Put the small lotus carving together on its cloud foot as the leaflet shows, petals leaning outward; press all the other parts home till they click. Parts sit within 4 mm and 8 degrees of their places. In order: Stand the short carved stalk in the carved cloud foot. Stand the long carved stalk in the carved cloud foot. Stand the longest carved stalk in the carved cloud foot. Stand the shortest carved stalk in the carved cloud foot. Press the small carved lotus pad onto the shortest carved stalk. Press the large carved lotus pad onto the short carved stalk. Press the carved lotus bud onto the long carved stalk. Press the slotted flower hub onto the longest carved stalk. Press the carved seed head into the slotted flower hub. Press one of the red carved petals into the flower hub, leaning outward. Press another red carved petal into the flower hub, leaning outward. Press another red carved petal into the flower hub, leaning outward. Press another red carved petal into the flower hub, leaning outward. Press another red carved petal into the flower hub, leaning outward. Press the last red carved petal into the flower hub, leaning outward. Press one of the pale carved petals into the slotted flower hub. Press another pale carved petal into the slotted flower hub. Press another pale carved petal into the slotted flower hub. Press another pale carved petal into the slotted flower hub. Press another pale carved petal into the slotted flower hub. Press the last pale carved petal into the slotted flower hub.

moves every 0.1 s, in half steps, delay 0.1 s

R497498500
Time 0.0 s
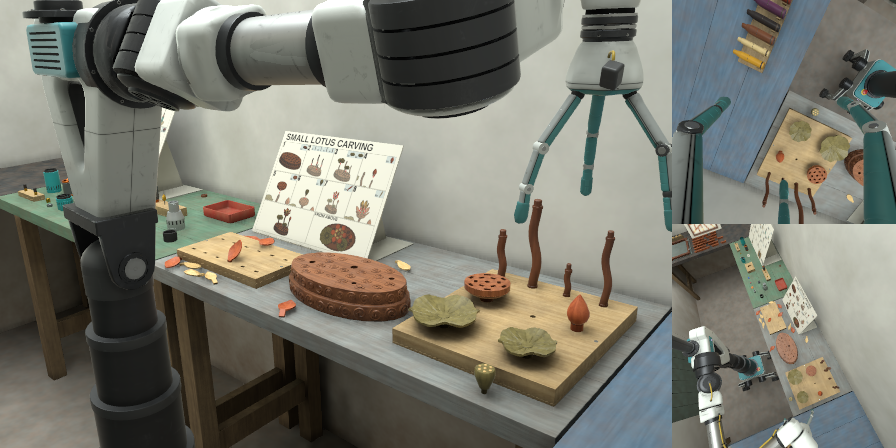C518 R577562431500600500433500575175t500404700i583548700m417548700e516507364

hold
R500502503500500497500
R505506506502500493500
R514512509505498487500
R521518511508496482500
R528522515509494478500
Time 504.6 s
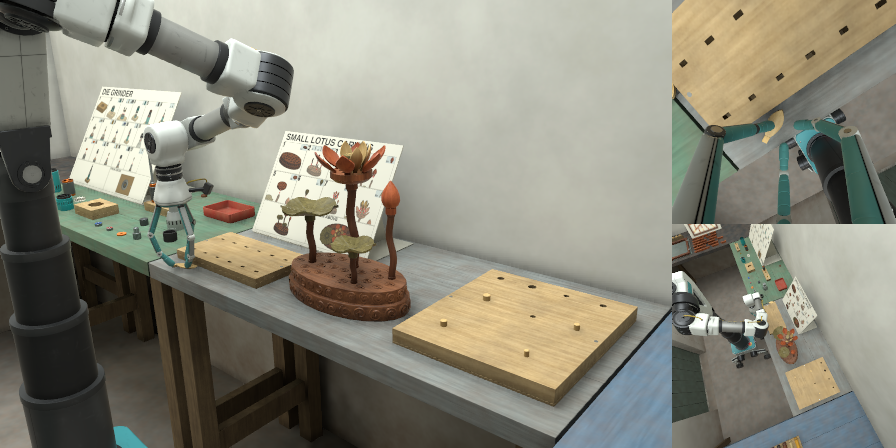C518 R404634587501600503468503405034t500476699i521512700m480512699e465528531

R499500501501498499500
R499500501501492499500
R500502503500486500500
R501506504500480500500
R501510504500478500500
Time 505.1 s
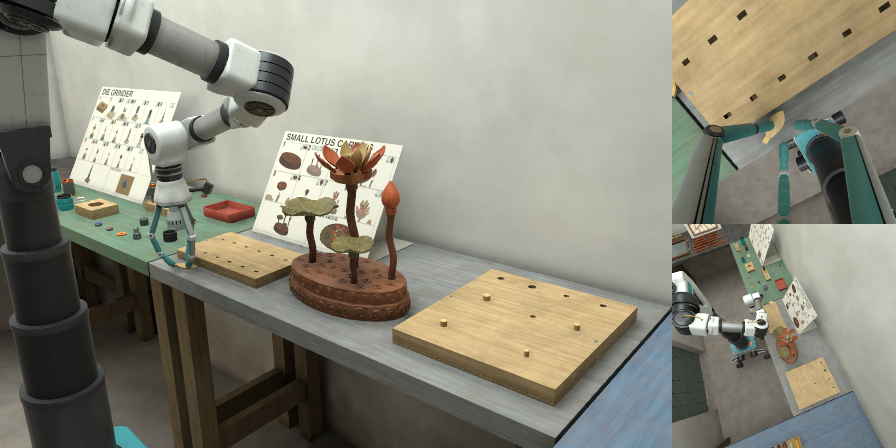C518 R404634587501600503471503404034t500476699i521512700m480512699e466528531

R500512503500482500500
R499512501500488500500
R499512501
R499510501
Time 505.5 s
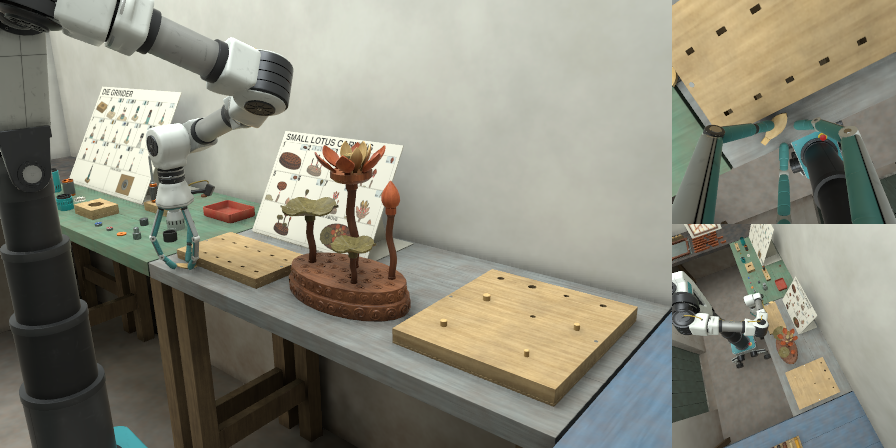C518 R405636588501600503481503402034t500476699i521512700m480512699e465528531

R499508501
R497506500
hold
Rt500500501
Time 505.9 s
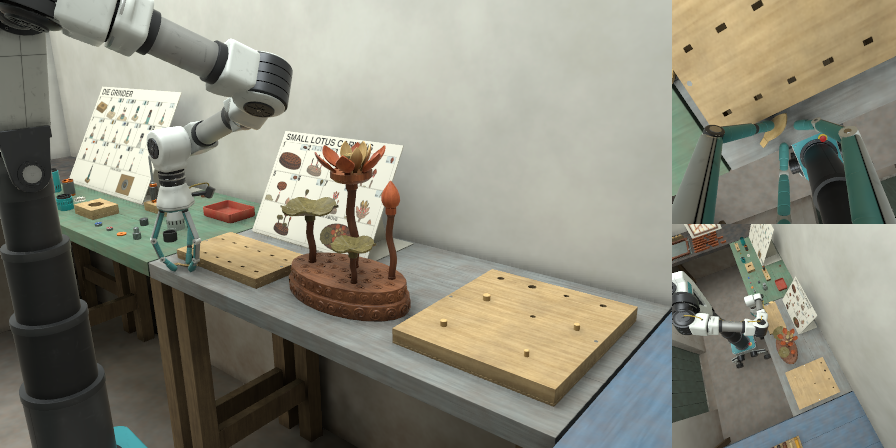C518 R405637588501600503482503402034t500477699i521512700m480512699e465529531

hold
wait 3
R499506499
hold
hold
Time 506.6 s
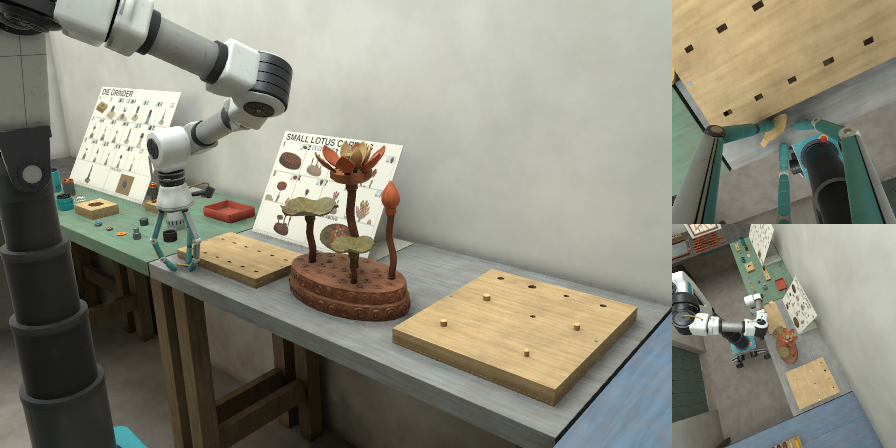C518 R405637588501600504482504402034t500477699i521512700m480512699e465529531

R497506497
hold
hold
Ri497498500m502499500
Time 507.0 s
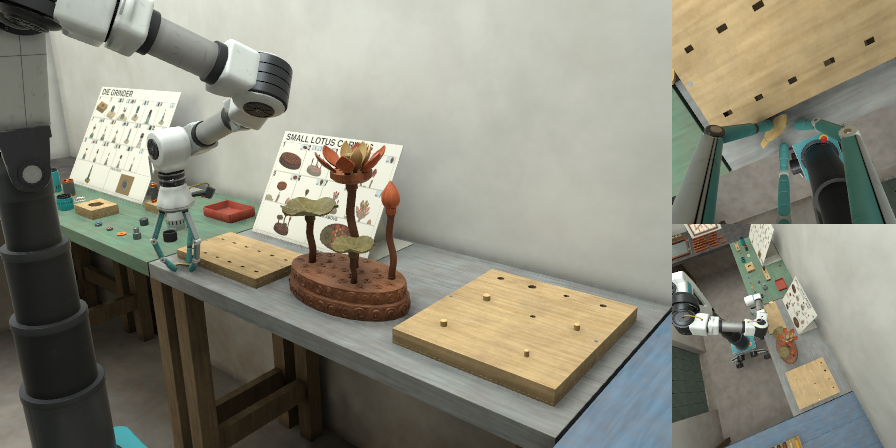C518 R405637588501600504482504402034t500476700i521512700m480512699e465529531

Ri496497500m504498500
Ri496497500
Ri495498500m504498500
Ri495498500m504498500
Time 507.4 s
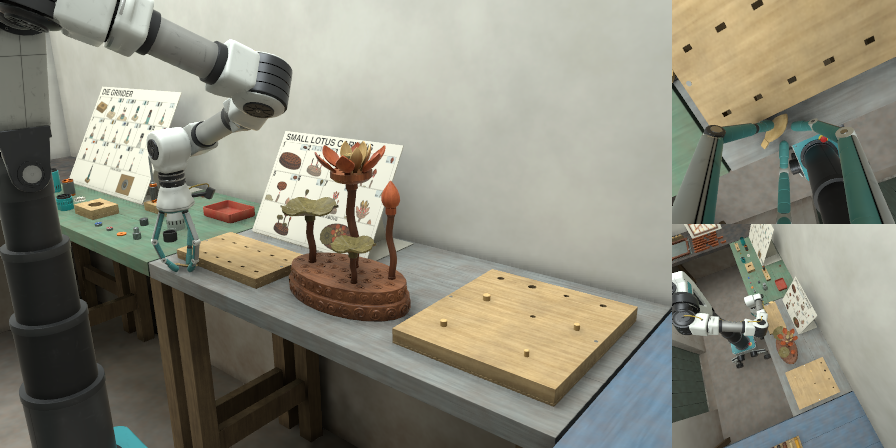C518 R405637588501600504482504402028t500476700i516509700m483510699e465529531

Ri495498500m504498500
Ri496497500m504498500
Ri496497500m504498500
Ri496497500m504498500
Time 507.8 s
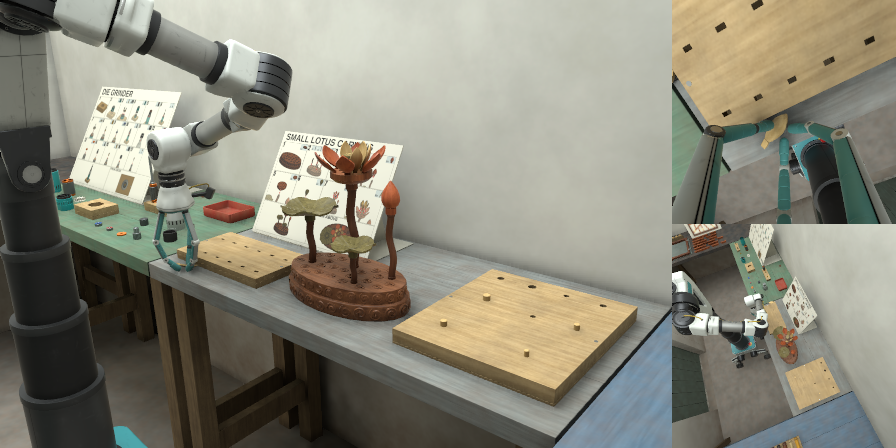C518 R405637588501600504482504402020t500476700i511506700m488507699e465529531

Ri495498500m504498500
Ri495498500m504497500
Ri495497500m504497500
Rm504497500
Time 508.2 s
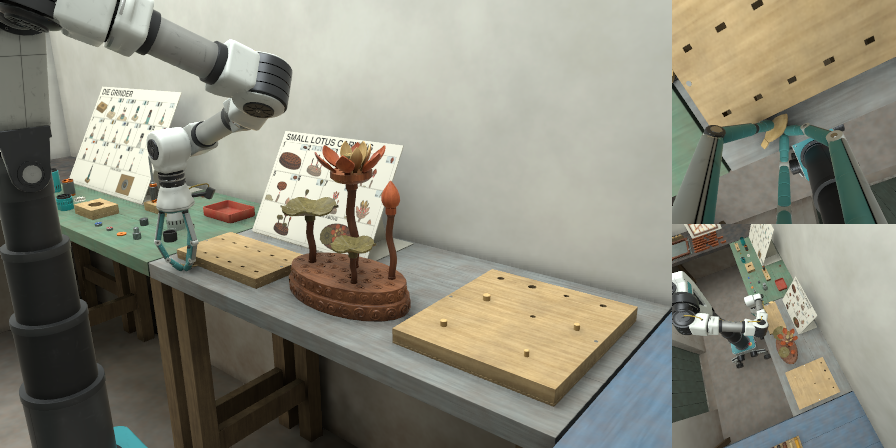C518 R405637588501600504482504402013t500476700i505504700m493504699e465529531

Rm504498500
Rt500504499i495497498m504498498
Rt500509498i490494496m509495496
Rt500511497i487493494m511494495
hold
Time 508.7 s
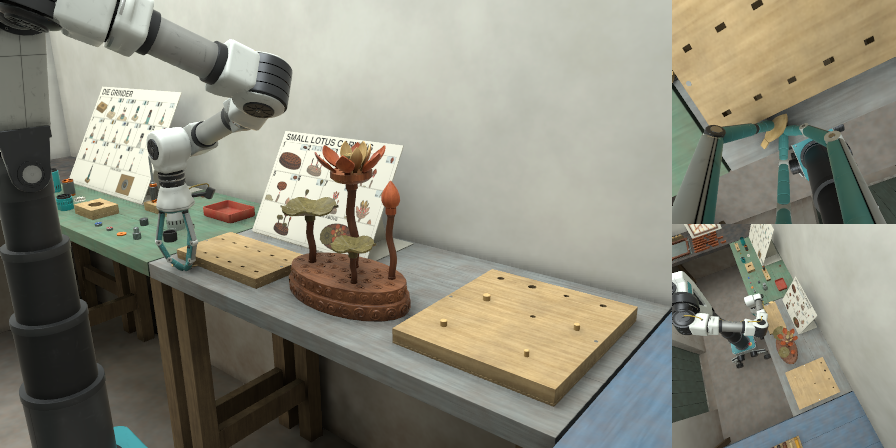C518 R405637588501600504482504402009t500477699i504502700m495502699e465529531

Rt500505499i490496496m509497497
R497496500t500503499i490496496m510497496
R497488500t500504499i488495496m511497496
R497480500
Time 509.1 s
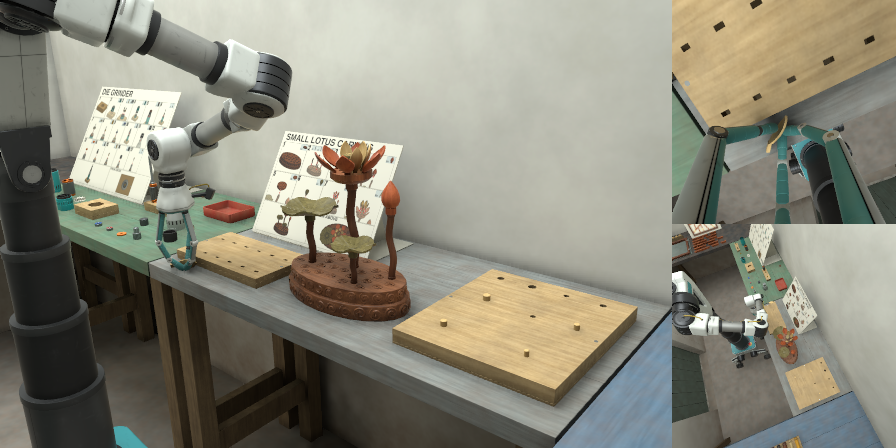C518 R405638588501600503482503402004t500483698i503500699m495500699e465529531

R497470500
R497466500t500504499i488495495m512497496
R499466501
R499472501
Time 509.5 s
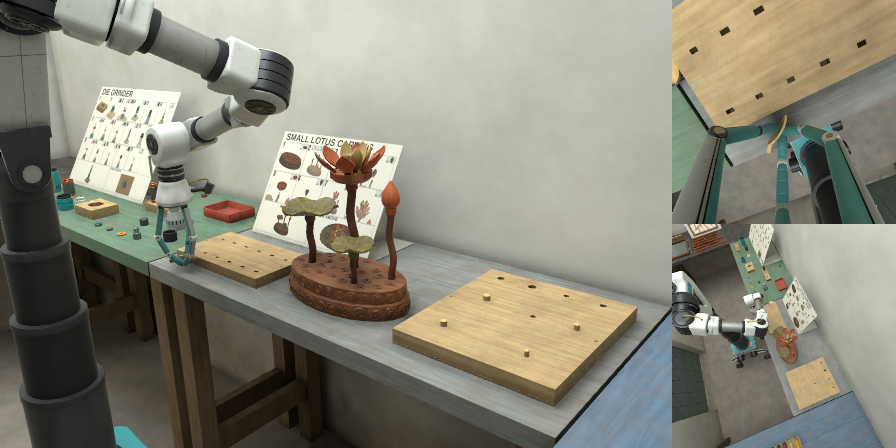C518 R405634588501600503482503402004t500483698i503499700m495500699e466527531

Rm512496496
hold
hold
Rt500505499
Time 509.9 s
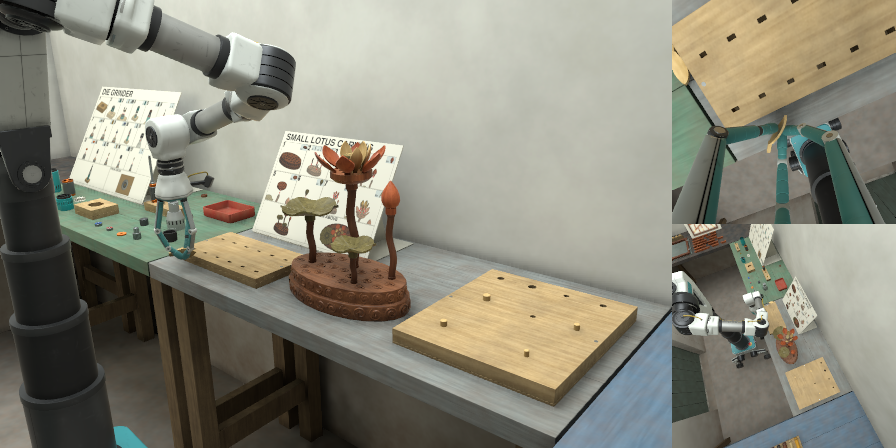C518 R405630588501600503482503402004t500483698i503499700m495500699e467525531

hold
hold
R500496503500506503500
R503492506497516508500i487495495
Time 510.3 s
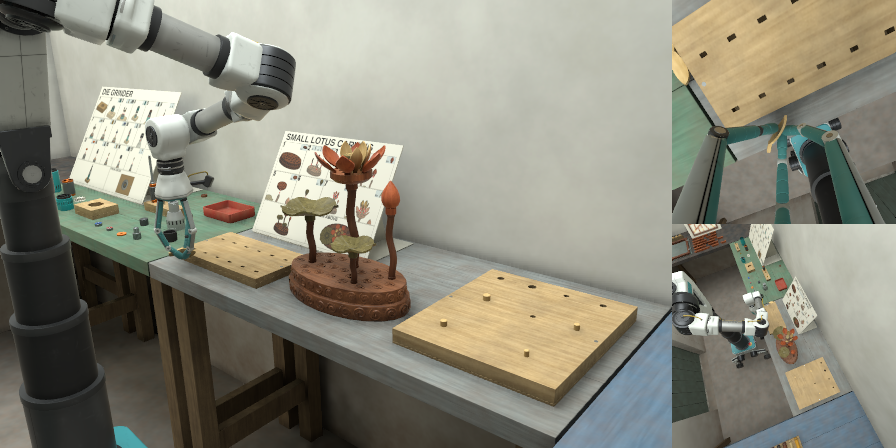C518 R405630588501600503482503402003t500484698i503499700m495500699e467525531

R512490513494534517500
R519488521489552526500
R527490527483568532500e512516459
R531492531476580536500
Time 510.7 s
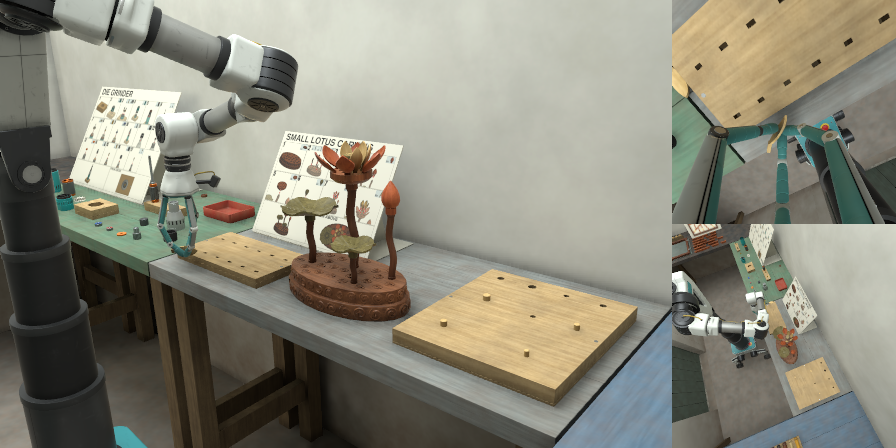C518 R406629590493600501467498406003t500484698i503499700m495500699e468526528

R531494534470584536500
R531494534466584537500
R531494534462582535500
R533496533459578532500
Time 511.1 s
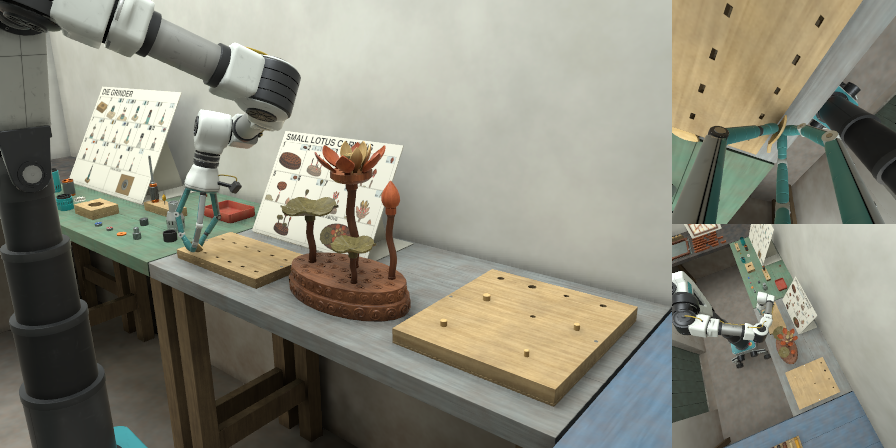C518 R410628594472596493432475431003t500484698i503499700m495500699e468530524

R527502529461568528500
R519508523465554521500
R511514515477534513500
R505514509487518507500
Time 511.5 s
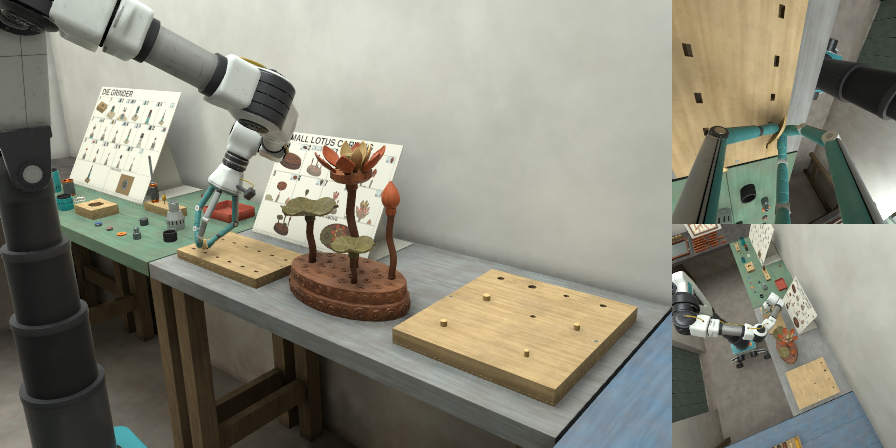C518 R413627599452587488418451470003t500484698i503499700m495500699e464535525

R500510503496508501500
hold
hold
hold
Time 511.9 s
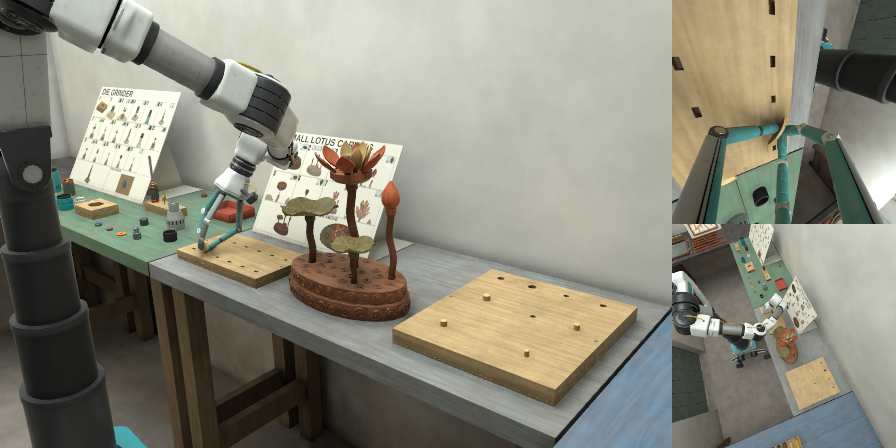C518 R414629600449585487418447480003t500484698i503499700m495500699e463537526

hold
hold
Rt500502500i494497498m506498498
R499496501t500499500i500500501m500500501
Ri501500500m499500500
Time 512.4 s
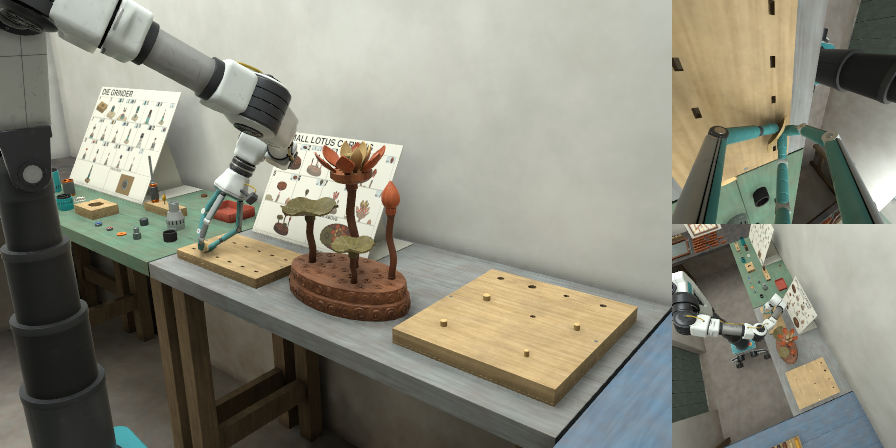C518 R414629600449585487417447480004t500483698i503500700m495500700e463537526

R500496500t500499499i501501499m499501499
R503498500t500498500i501501499m498501499
R504498502t500497500i502502500m498502500
R507494502t500491501i510507500m490507500
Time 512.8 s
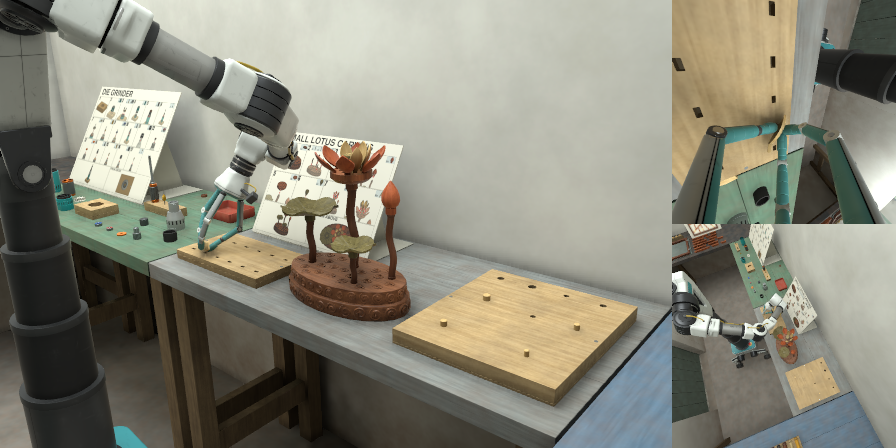C518 R414629600449585487417447480008t500482698i505501700m493501699e463537526

R506490503t500485501i519512500m484512500
R504480502t500481501i521513499m482513500
R501474501t500484501i517511500m485511500
R500472500500498500500
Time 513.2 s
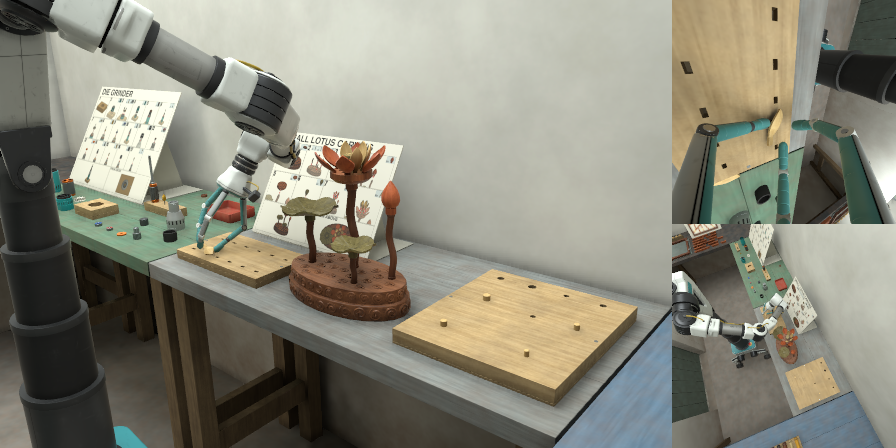C518 R416627600449585487417447480044t500466699i522512700m477512700e463536526

R499474501504494499500t500497500i504503500
R497474500511482498500t500502500
R497476500521468494500t500504500
R497482500530450489500t500504500
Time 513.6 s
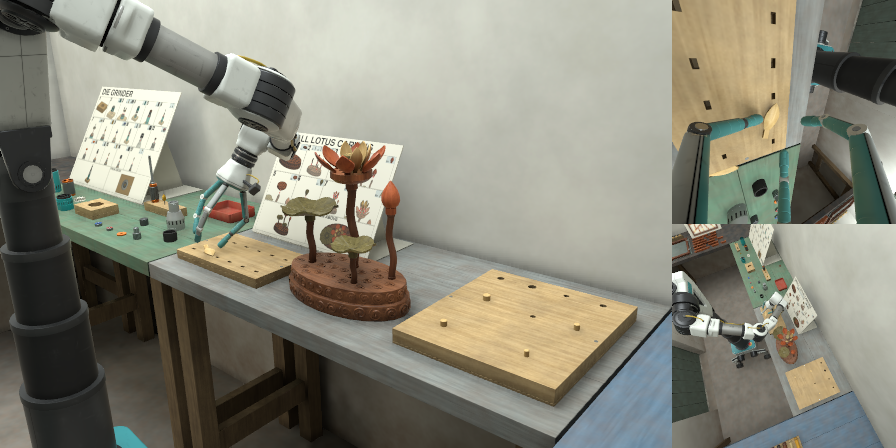C518 R416623600450586488418448476064t500457700i531518700m469518700e465534525

R497488500539436483500t500504500
R497494500543426482500t500503500
R496496498542420481500
R496498498541416479500t500501500
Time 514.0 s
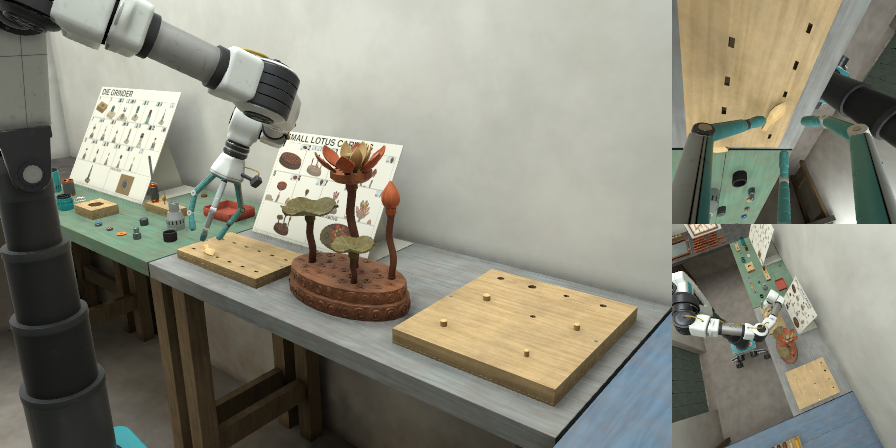C518 R417621600460591491428462442060t500462700i531518700m469518700e467530524

R496496498536414477500
R496498498533412477500
R496498498529412476500
R496500498525412474500
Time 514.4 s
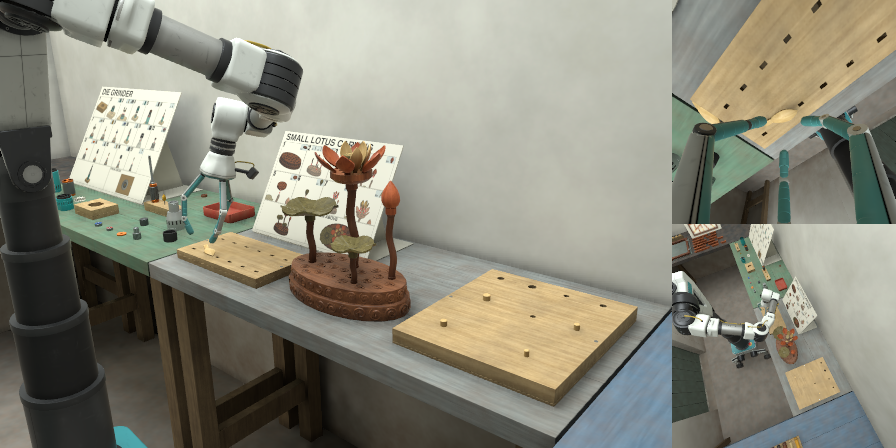C518 R418621601475597496461486409060t500463700i531518700m469518700e469526525

R496500498522414474500
R496502498519418474500
R496506498514428477500
R496508498509446481500
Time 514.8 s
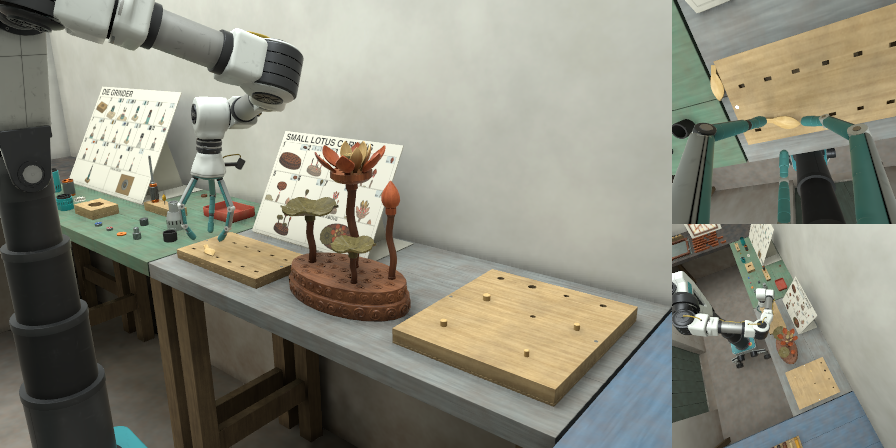C518 R418622600490600501508502400060t500463700i531518700m469518700e470522528

R497510500505464487500
hold
R497504500
hold
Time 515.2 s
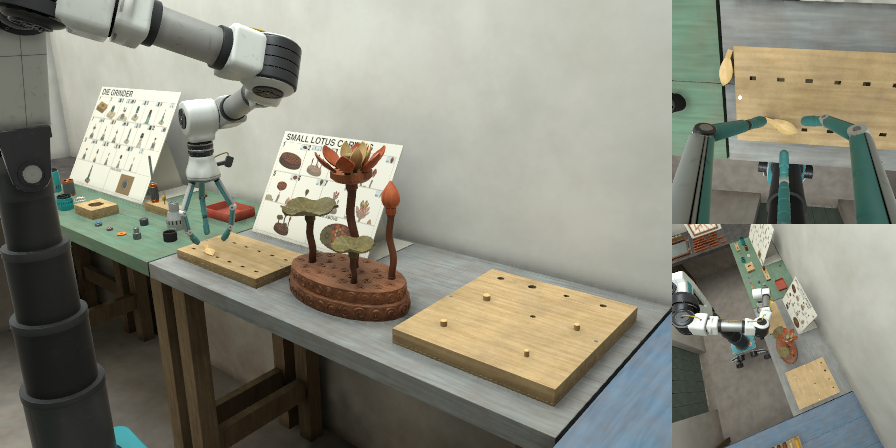C518 R419623601498600504533504406060t500463700i531518700m469518700e469520531

R497500500
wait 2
R496508498499496499500
R493516495499490499500e498500504
R492524494499488499500
